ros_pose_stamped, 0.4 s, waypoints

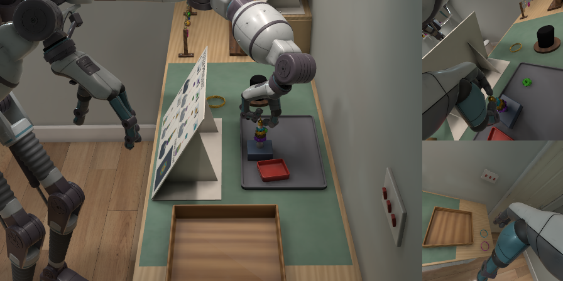R 730 -329 419, 0 0 -100, 100 0 0, 119, tips 21 -14 152, 30 130 154, 6 130 155. L 781 261 112, 1 -1 -100, 100 -3 1, 7, tips 24 -39 133, 27 -78 136, 9 -54 93. Base. Camera 1518 -1172 1150, -44 70 -56, 85 52 -2
right_pose: {position: {x: 0.7296, y: -0.3291, z: 0.4193}, orientation: {x: 0.707, y: 0.707, z: -0.001, w: 0.000}}
right_gripper: {position: 0.1190}
right_thumb: {thumb_x: 0.0213, thumb_y: -0.0136, thumb_z: 0.1519}
right_index: {index_x: 0.0299, index_y: 0.1296, index_z: 0.1536}
right_middle: {middle_x: 0.0058, middle_y: 0.1303, middle_z: 0.1545}
left_pose: {position: {x: 0.7807, y: 0.2609, z: 0.1123}, orientation: {x: 0.716, y: 0.698, z: -0.001, w: 0.008}}
left_gripper: {position: 0.0069}
left_thumb: {thumb_x: 0.0238, thumb_y: -0.0387, thumb_z: 0.1329}
left_index: {index_x: 0.0268, index_y: -0.0780, index_z: 0.1356}
left_middle: {middle_x: 0.0088, middle_y: -0.0539, middle_z: 0.0926}
base: {forward: 0.0000, left: 0.0000, turn_left: 0.000}

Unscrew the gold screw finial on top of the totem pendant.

right_pose: {position: {x: 0.7294, y: -0.3290, z: 0.4196}, orientation: {x: 0.707, y: 0.707, z: -0.001, w: 0.000}}
right_thumb: {thumb_x: 0.0212, thumb_y: -0.0135, thumb_z: 0.1519}
left_pose: {position: {x: 0.7784, y: 0.2609, z: 0.1141}, orientation: {x: 0.831, y: 0.557, z: 0.003, w: 0.000}}
left_thumb: {thumb_x: 0.0242, thumb_y: -0.0383, thumb_z: 0.1329}
left_index: {index_x: 0.0265, index_y: -0.0777, index_z: 0.1356}
left_middle: {middle_x: 0.0088, middle_y: -0.0539, middle_z: 0.0927}
